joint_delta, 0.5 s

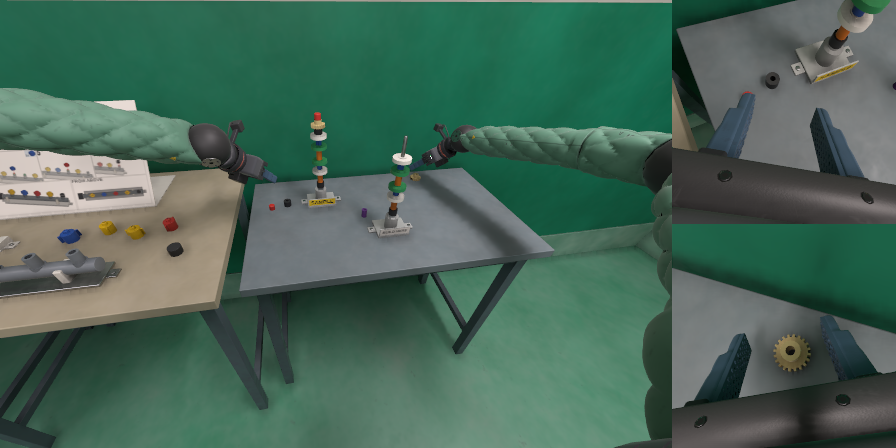R joints 96 55 -113 71 -59 32 -29, 1022 -509 66, 61 36 -71, 50 -87 -1, 64. L joints 117 39 -124 113 -116 33 56, 831 70 175, 57 -41 -71, -58 -82 0, 52. Torso joints 517. Camera 147 -17 546, 76 -14 -64, -18 -98 0

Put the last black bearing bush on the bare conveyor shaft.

R502501500501499501501500 L409415541430355662773500 T498
